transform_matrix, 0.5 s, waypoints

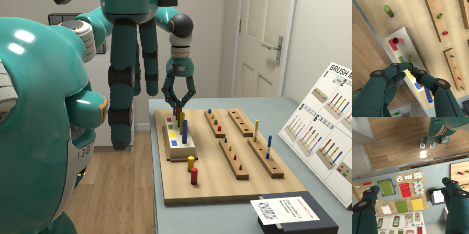R 321 -354 373, 0 0 -100, 0 100 0, 126, tips 0 -75 146, 12 74 147, -12 74 147. L 354 291 150, 0 0 -100, 93 -38 0, 5, tips 0 9 145, 12 -10 145, -12 -17 146. Base. Camera 378 -688 493, -3 93 -37, 100 4 1
right matrix: -1.000 0.002 0.004 0.321 0.002 1.000 0.003 -0.354 -0.004 0.003 -1.000 0.373; gripper: 0.126; thumb: 0.000 -0.075 0.146; index: 0.012 0.074 0.147; middle: -0.012 0.074 0.147
left matrix: 0.379 0.925 0.001 0.354 0.925 -0.379 -0.003 0.291 -0.002 0.002 -1.000 0.150; gripper: 0.005; thumb: 0.000 0.009 0.145; index: 0.012 -0.010 0.145; middle: -0.012 -0.017 0.146
base: 0.000 0.000 0.000

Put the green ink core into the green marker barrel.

left matrix: 0.378 0.926 0.002 0.355 0.926 -0.378 -0.003 0.291 -0.002 0.003 -1.000 0.148; gripper: 0.002; thumb: 0.000 0.007 0.144; index: 0.012 -0.008 0.145; middle: -0.012 -0.018 0.146
